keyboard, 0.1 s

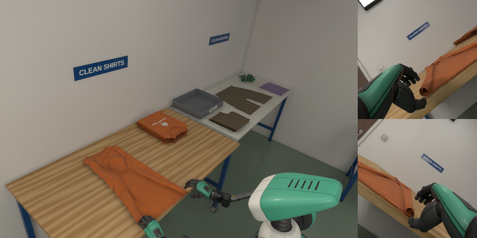R 190 1121 1066, -65 67 37, -58 -74 33, 47, tips 15 16 124, 21 78 125, 4 78 125, -12 79 122, -28 80 109. L -27 1121 816, -46 68 57, 42 74 -53, 47, tips 15 -16 124, 21 -78 125, 4 -78 126, -13 -78 121, -27 -80 109. Base. Camera 1964, 6 51 86, 99 -11 0

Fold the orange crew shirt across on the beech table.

R> a3 w1 j1 L> a1 w2
